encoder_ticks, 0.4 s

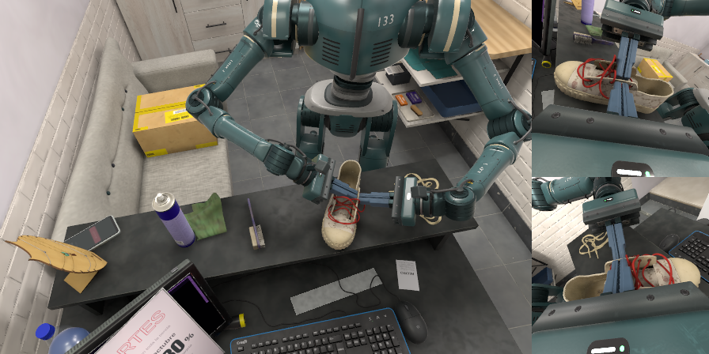R joints 60 37 -73 100 -74 44 -39, 452 24 83, 1 86 -51, 99 -9 -14, 2. L joints 41 39 -50 88 -56 65 -71, 453 57 70, -13 -95 -29, -99 9 14, 1. Torso joints 487. Base. Camera 951 -30 785, -59 -19 -79, -20 98 -9
2728,2470,1220,3181,1205,2546,1608,2,2516,2492,1479,3046,1412,2788,1243,1,487,0,0,2048

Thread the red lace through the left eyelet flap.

2728,2470,1220,3181,1205,2546,1608,0,2516,2492,1479,3046,1413,2788,1243,14,487,0,0,2048
